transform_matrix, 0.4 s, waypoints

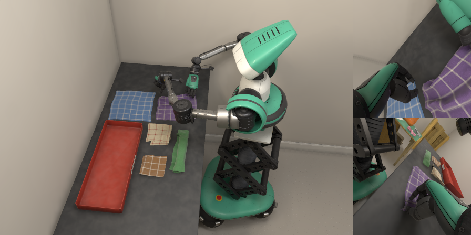R 394 -186 868, 9 5 -99, -21 98 3, 9, tips 15 30 124, 16 63 125, 6 43 74, -10 41 64, -21 39 59. L 585 -111 913, 22 13 -97, -36 93 5, 9, tips 15 -30 124, 15 -63 125, 6 -44 74, -10 -41 66, -22 -39 60. Base. Camera 14 1218 2229, 22 -64 -74, -94 -33 0
right matrix: -0.974 -0.209 0.092 0.394 -0.206 0.978 0.046 -0.186 -0.099 0.026 -0.995 0.868; gripper: 0.009; thumb: 0.015 0.030 0.124; index: 0.016 0.063 0.125; middle: 0.006 0.043 0.074; ring: -0.010 0.041 0.064; little: -0.021 0.039 0.059
left matrix: -0.906 -0.362 0.218 0.585 -0.339 0.931 0.135 -0.111 -0.252 0.048 -0.967 0.913; gripper: 0.009; thumb: 0.015 -0.030 0.124; index: 0.015 -0.063 0.125; middle: 0.006 -0.044 0.074; ring: -0.010 -0.041 0.066; little: -0.022 -0.039 0.060
base: 0.000 0.000 0.000

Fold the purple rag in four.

right matrix: -0.983 -0.162 0.084 0.397 -0.161 0.987 0.015 -0.191 -0.085 0.001 -0.996 0.887; gripper: 0.019; thumb: 0.015 0.021 0.125; index: 0.015 0.072 0.126; middle: 0.006 0.043 0.075; ring: -0.010 0.041 0.065
left matrix: -0.800 -0.586 0.126 0.561 -0.575 0.810 0.117 -0.080 -0.171 0.021 -0.985 0.943; gripper: 0.019; thumb: 0.015 -0.021 0.124; index: 0.014 -0.072 0.125; ring: -0.010 -0.040 0.066; little: -0.021 -0.039 0.060
